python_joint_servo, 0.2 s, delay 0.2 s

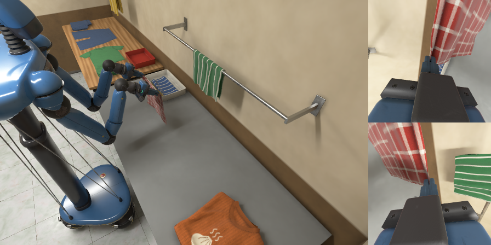R joints -17 20 135 -14 -98 -83, 580 -122 364, 85 0 -53, 53 -1 85, 3. L joints -17 20 135 -15 -98 -83, 579 119 362, 84 0 -54, -54 0 -84, 3. Torso joints 677. Base. Camera 211 -1121 1133, 35 63 -70, 87 -50 -1
right.servo_j([-0.290, 0.342, 2.359, -0.244, -1.710, -1.442])
right.gripper.move(0.003)
left.servo_j([-0.302, 0.341, 2.357, -0.257, -1.711, -1.443])
left.gripper.move(0.003)
torso.move(0.677)
base.move(0.000, 0.000, 0.000)

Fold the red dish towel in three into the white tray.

right.servo_j([-0.289, 0.340, 2.361, -0.243, -1.708, -1.442])
right.gripper.move(0.005)
left.servo_j([-0.303, 0.339, 2.357, -0.258, -1.710, -1.442])
left.gripper.move(0.006)
